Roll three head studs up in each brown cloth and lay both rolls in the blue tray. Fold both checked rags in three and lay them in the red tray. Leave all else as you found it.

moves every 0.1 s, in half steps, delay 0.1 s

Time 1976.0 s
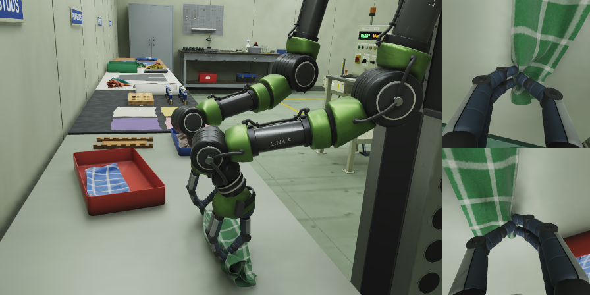C517 R488614492488599497404487473000t500491643i512501645m488502645e550526527 L504614432488599497596512526000t500507645i512495647m488495647e575527429

R496510499503500492500 L494510498503500492500
R500508500502500494500 L496508499502500494500
hold
hold
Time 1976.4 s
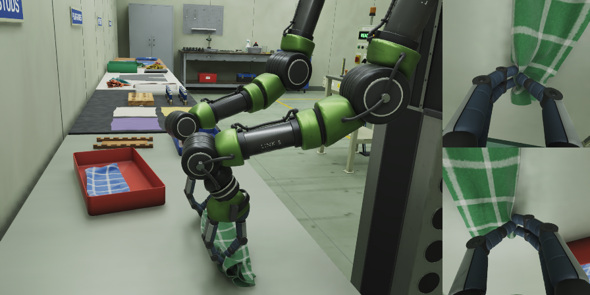C517 R487616492492600498404492473000t500491643i512501645m488502645e545525524 L503616432493600498596508527000t500507645i512495647m488495647e570525429

hold
hold
Li500517491
L500500500501500498500t500487492i500510494m500509494
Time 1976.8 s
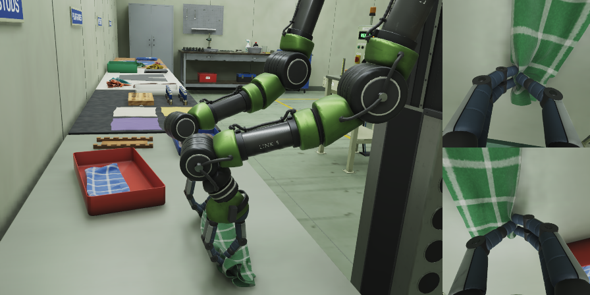C517 R487617492493600498404493473000t500491643i512501645m488502645e545525524 L503617432493600498596507527000t500507645i512495647m488495647e569525429

L500502500t500504498i500494498m500494498
Lt500516501i500484500m500484500
Lt500518502i500482501m500482501
Li500487501
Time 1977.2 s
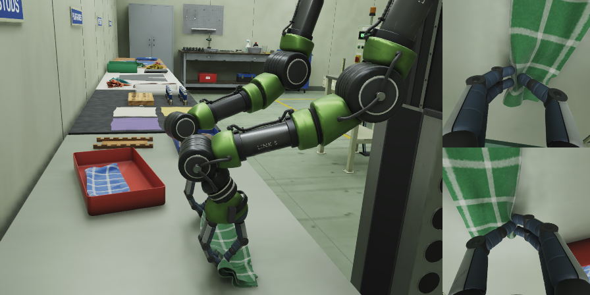C517 R487617492493600498404493473000t500491643i512501645m488502645e545525524 L502617432494600499596506527019t500519645i512482646m488483646e568525429

R502498501 L502498501m500494500
L500496500t500501500i500499500
L498492499499500504500
L496486499498500506500
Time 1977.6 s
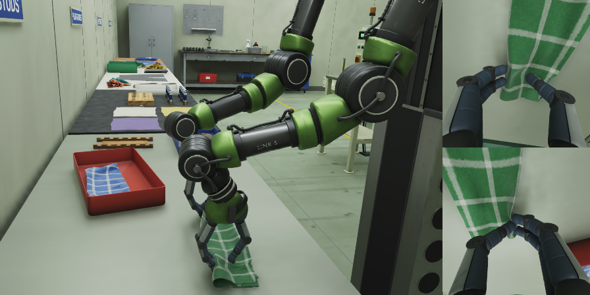C517 R487617492493600498404493473000t500491643i512501645m488502645e545525524 L502617432494600499596506527030t500524645i512477647m488477646e568525429

L496480499497500509500
L494474498497500509500
L496472499496500511500
L498472499497500509500
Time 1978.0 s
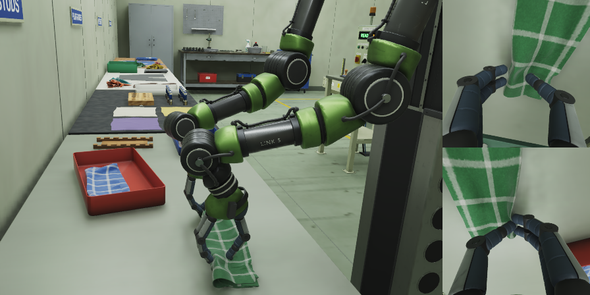C517 R487617492493600498404493473000t500491643i512501645m488502645e545525524 L501613431489599497596511526030t500524645i512477647m488477646e571526429

L502474501497500509500
L504474501496500511500
L508476501496500511500
L510476501496500511500
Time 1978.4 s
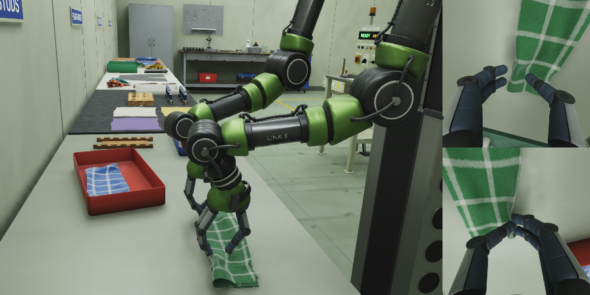C517 R487617492493600498404493473000t500491643i512501645m488502645e545525524 L501610431484599496595516526030t500524645i512477647m488477646e575527429

L510480501497500509500
L508484503497500508500
L506490502
hold
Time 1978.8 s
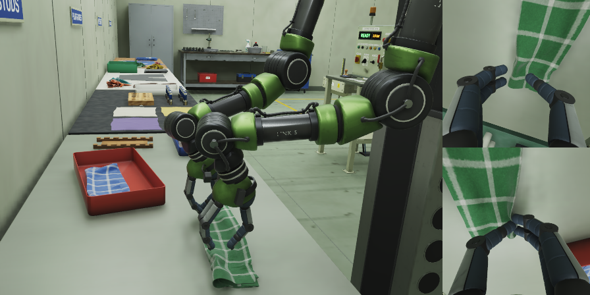C517 R487616492493600498404493473000t500491643i512501645m488502645e545525524 L502607431479598494594521526030t500524645i512477647m488477646e580528429

hold
hold
L503502499501502498500t500505500i500495500m500496500
L501506496t500507500i500493500m500494500
L500510494502504494500i500494500
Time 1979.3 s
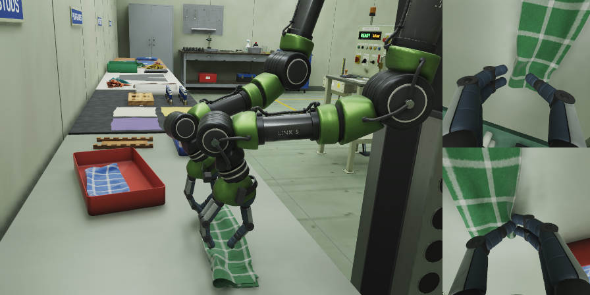C517 R487617492493600498404493473000t500491643i512501645m488502645e545525524 L502607431479598494594522526032t500525645i512476647m488476646e581528429

L496514492503504492500t500503500
L497518491503504491500
L497520491504504489500
L497520491504504489500
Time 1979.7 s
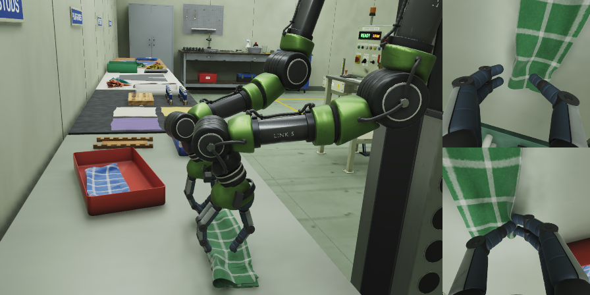C517 R487617492493600498404492473000t500491643i512501645m488502645e545525524 L502609430482598495595518524043t500531645i512471647m488471646e578527429

L496520492504506489500
L498520493504506489500
L499520496503504491500
L499520497501502490500
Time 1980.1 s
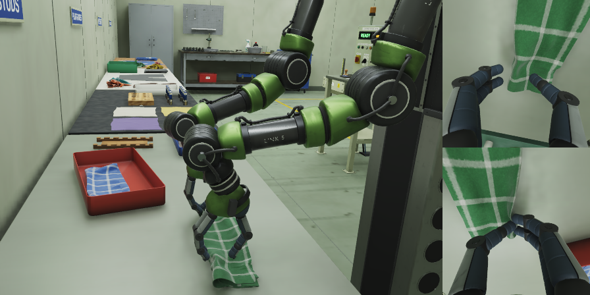C517 R487617492493600498404493473000t500491643i512501645m488502645e545525524 L501612429488599498597512522043t500531645i512470647m488471646e572526428

L499520497501502490500
L499520497501502490500
L499520497501502490500
L501520498503502491500
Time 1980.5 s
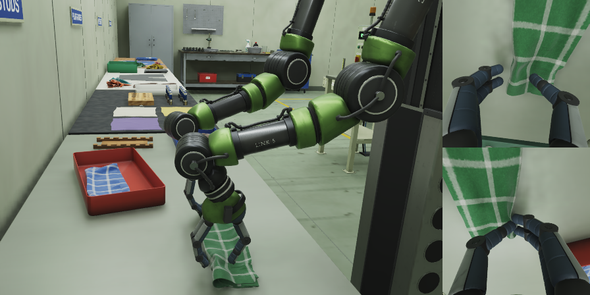C517 R487617492493600498404493473000t500491643i512501645m488502645e545525524 L501616428495600499598505520043t500531645i512470647m488471646e565524428

L501518498503502491500
L500514500503500491500
L502512501501500492500
hold
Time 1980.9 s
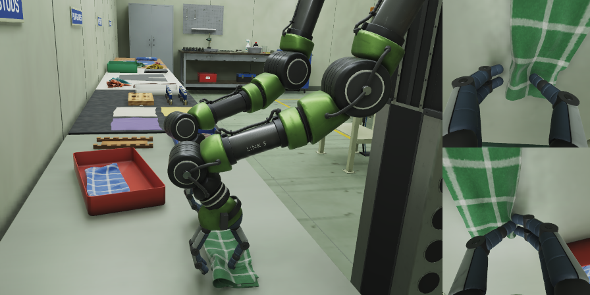C517 R487617492493600498404493473000t500491643i512501645m488502645e545525524 L500619428500600501598500520043t500531645i512470647m488471646e559522428

hold
hold
hold
hold
hold
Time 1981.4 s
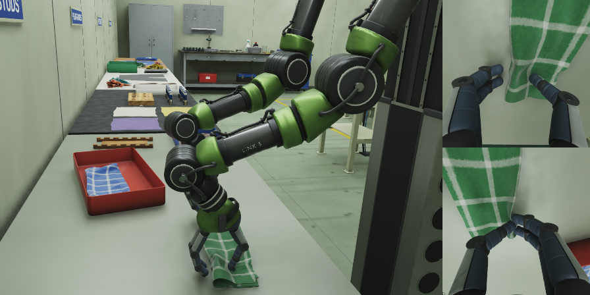C517 R487617492493600498404493473000t500491643i512501645m488502645e545525524 L501620428502600500598498520043t500531645i512470647m488471646e557521428

L502502501
L502504501
L502506501
L502506501
hold
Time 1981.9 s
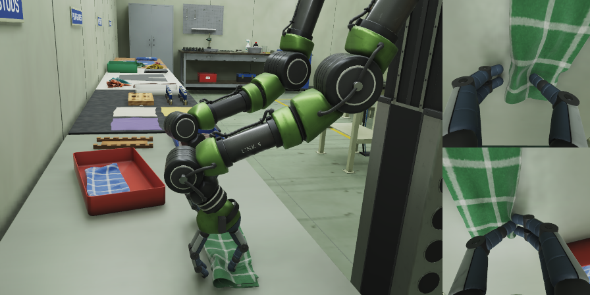C517 R487617492493600498404493473000t500491643i512501645m488502645e545525524 L500621428502600500598498520043t500531645i512470647m488471646e557521428

L503504499
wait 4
Lt500499500
hold
hold
Lt500495500i500505500m500504500
L506502500
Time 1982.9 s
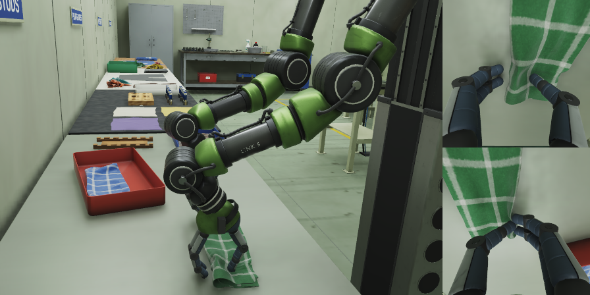C517 R487617492493600498404492473000t500491643i512501645m488502645e545525524 L500621428502600501598498520043t500531645i512471647m488471646e556520427

L510504501i500505500m500504500
L512502502t500496500i500505500m500504500
L512502502t500496500i500505500m500504500
L512502502t500496500i500505500m500504500
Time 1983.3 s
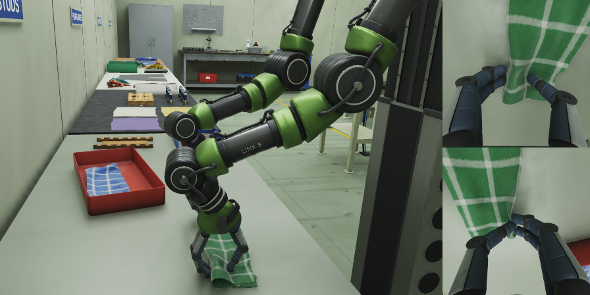C517 R487617492493600498404493473000t500491643i512501645m488502645e545525524 L501621428502600501598498520033t500526645i512476647m488475646e557521428

L510502501t500496500i500505500m500504500
L510504501t500497501i500505500m500504501
L510504501t500497501i500505500m500504500
L510502501t500497501i500505500m500505500
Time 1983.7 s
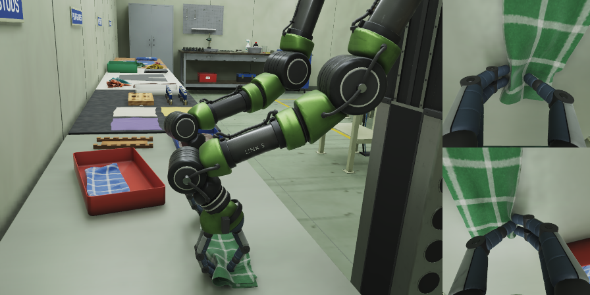C517 R487616492493600498404492473000t500491643i512501645m488502645e545525524 L502621429502600501598498520023t500521645i512482647m488480646e559522428

L512504502t500496500i500505500m500505500
L512504502t500496500i500505500m500505500
L512504502t500496500i500505500m500505500
L510502501t500497501i500505500m500505500
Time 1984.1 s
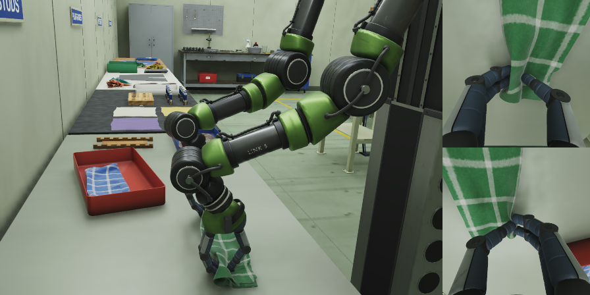C517 R487617492493600498404492473000t500491643i512501645m488502645e545525524 L504621429502600501598498520013t500516645i512487647m488485647e560522428

L510502501t500497501i500506500m500506500
L512502502t500497501i500506500m500506500
Lt500496500i500506499m500507499
Lt500495500i500507499m500507499
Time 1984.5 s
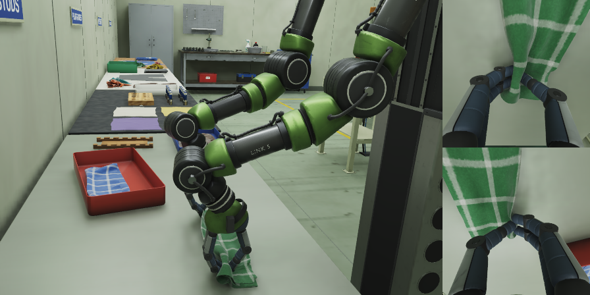C517 R487617492493600498404493473000t500491643i512501645m488502645e545525524 L505621429502600501598498520003t500512645i512493648m488490648e562523428

L506504502t500498500i500507499m500507499
Lt500501500m500508499
Lt500494498i500507497m500507497
Lt500485494i500513494m500513494
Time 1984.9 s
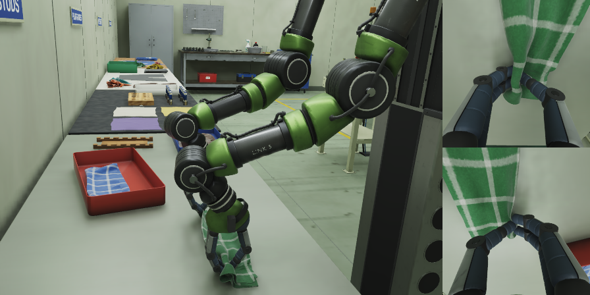C517 R487616492493600498404492473000t500491643i512501645m488502645e545525524 L505620429502600500598498520002t500512646i512494648m488492648e563523428

L506504500t500477489i500518490m500518490
Lt500476488i500520489m500520490
Lm500519490
Lt500477488
